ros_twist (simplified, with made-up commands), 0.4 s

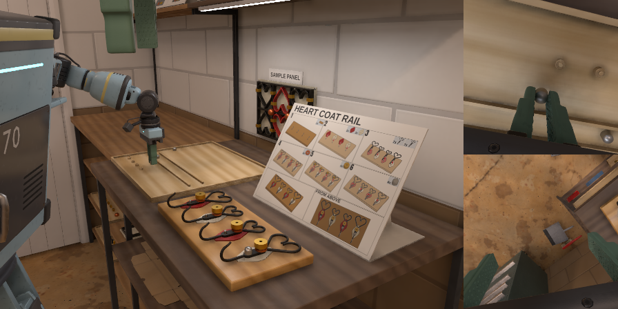R 380 -335 457, 0 0 -100, 0 100 0, 110. L 216 630 42, 0 1 -100, -45 89 1, 15. Base. Camera 454 -714 457, 3 96 -29, 100 -4 -2

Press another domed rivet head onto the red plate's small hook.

right_twist: {linear: {x: 0.000, y: 0.000, z: 0.000}, angular: {x: 0.00, y: 0.00, z: 0.00}}
right_gripper: {position: 0.110}
left_twist: {linear: {x: 0.079, y: -0.215, z: 0.011}, angular: {x: 0.00, y: 0.00, z: 0.00}}
left_gripper: {position: 0.008}
cmd_vel: {linear: {x: 0.000, y: 0.000}, angular: {z: 0.000}}
